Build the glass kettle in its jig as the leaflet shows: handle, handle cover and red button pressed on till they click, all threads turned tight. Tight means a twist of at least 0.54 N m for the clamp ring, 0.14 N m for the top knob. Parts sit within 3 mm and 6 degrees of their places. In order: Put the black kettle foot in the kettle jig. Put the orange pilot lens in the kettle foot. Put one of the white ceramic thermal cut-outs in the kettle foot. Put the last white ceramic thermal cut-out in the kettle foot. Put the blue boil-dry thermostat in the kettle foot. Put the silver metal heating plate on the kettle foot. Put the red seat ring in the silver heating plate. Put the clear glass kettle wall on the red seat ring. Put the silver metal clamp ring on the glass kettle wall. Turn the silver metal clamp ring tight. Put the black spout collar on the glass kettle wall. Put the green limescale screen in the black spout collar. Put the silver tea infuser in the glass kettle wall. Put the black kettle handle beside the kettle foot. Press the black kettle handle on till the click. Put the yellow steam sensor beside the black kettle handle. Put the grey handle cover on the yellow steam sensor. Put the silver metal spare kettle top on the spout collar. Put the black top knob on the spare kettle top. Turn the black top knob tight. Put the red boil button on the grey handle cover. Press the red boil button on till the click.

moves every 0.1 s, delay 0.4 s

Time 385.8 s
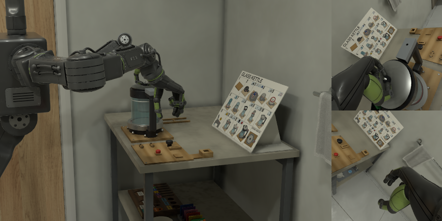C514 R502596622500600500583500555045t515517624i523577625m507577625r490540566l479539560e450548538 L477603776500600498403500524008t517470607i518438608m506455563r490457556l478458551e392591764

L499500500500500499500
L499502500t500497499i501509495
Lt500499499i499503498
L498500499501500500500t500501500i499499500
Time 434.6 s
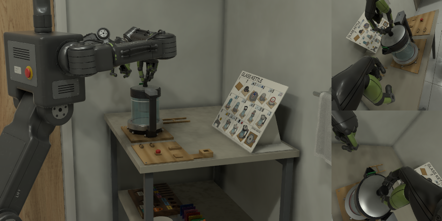C514 R478594776499600501567499574020t514529624i524565625m507563624r490542556l478541551e496548688 L445601814500600500409500541020t517477606i517428607m506456574r490460566l479461560e363579796

R500509498
hold
hold
R500504498t505520494i498491497m499491497
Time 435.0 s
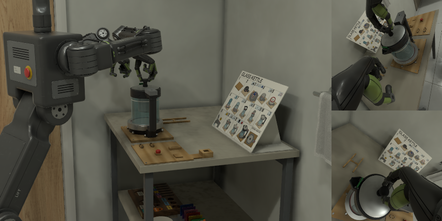C514 R478594776500600502599500514020t510529623i524564625m507564624r490542556l478541551e483546702 L445601815500600500409500541020t517477606i517428607m506456574r490460566l479461560e363579796

R500500498499496500500t500502500i500499500m500499500
R500499498499479500500t500498500i500502500m500502500
R500499498500459501500t500497500i500504500m500504500
R500499497500449501500t501495500i500506500m500506500r500499502l500500502e532500466
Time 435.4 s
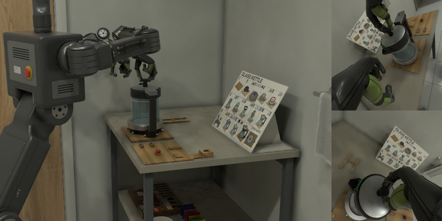C514 R478594776500600501599500510020t509529623i524564625m507564624r490542556l478541551e482546702 L445601814500600500409500541020t517477606i517428607m506456574r490460566l479461560e363579796

R500499496501448500500t503495500i500507500m500506500r500499504
R499498497501448500500t504497500i500504500l501498505
R499498498501447500500t504499500i500501500r500499506l500499503
R500498500501450500500t503501501m500500501r500499505l501497504e514509478
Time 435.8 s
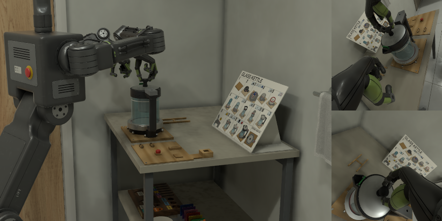C514 R478594777500600500592500540025t510525624i524566625m507566624r490542556l478541551e488546697 L445601815500600500409500540020t517477606i517428607m506456574r490460566l479461560e363579796

R501498500501454500500r500499505
R502498499501457500500r500500502l501499503e503511495 Le503500500
R501498499501458501500r500500502
R501498499502458501500
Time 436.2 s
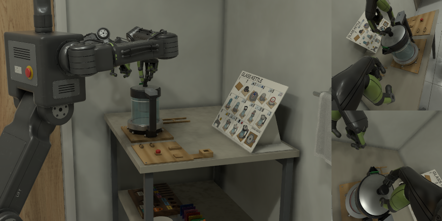C514 R478594776500600499539501592035t513521624i524572625m507572625r490541561l478540555e499549683 L445601815500600500409500541020t517477606i517428607m506456574r490460566l479461560e362579796

R500499499501455500500e488513520
R500499499501453500500
R499498499502456500500l500500501
R499499499501461500500e471495536
